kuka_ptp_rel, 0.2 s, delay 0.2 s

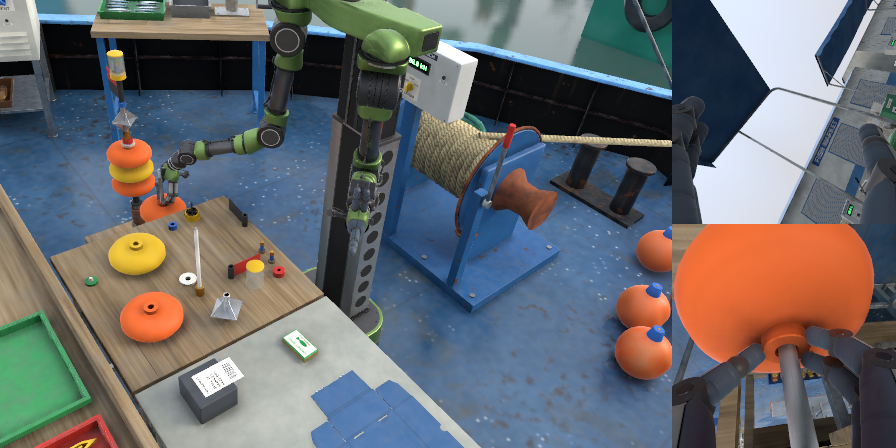R joints 41 1 73 -13 -33 -120, 461 -497 736, 43 15 -89, -13 99 10, 30, tips 0 -24 144, 12 25 146, -12 21 146. L joints 44 -20 141 1 -35 -1, 403 523 1298, 59 55 58, 43 40 -81, 126, tips 0 75 145, 12 -74 147, -12 -74 147. Torso joints 706. Base. Camera 1215 1292 2178, -54 -56 -63, -77 63 10

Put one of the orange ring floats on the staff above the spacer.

R: PTP_REL {A1 0.18, A2 0.56, A3 -1.73, A4 -0.09, A5 1.05, A6 0.14}
R: GRIP(15.5)
L: PTP_REL {A1 0.03, A2 -0.01, A3 0.01, A4 0.06, A5 0.00, A6 -0.04}
